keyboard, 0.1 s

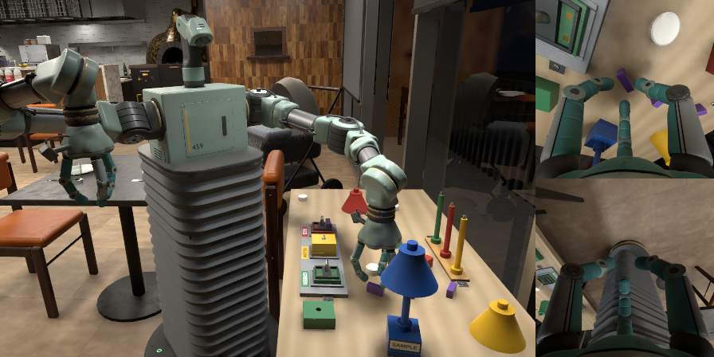R -353 270 715, 0 100 0, -67 0 74, 33, tips 0 -25 147, 21 13 147, -21 12 147. L 240 510 771, 0 100 0, 60 0 80, 36, tips 0 26 147, 23 -13 147, -23 -13 147. Base. Camera 559, -1 32 95, 100 3 0

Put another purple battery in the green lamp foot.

R> x1 L> f5 x1
